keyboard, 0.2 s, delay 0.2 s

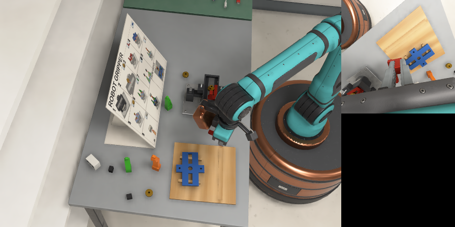R 188 1082 564, 0 100 -1, -48 -1 -87, 11. Camera 2082, 1 85 52, 100 -2 0

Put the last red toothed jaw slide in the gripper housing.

> a2 r1 w47 q17 x11
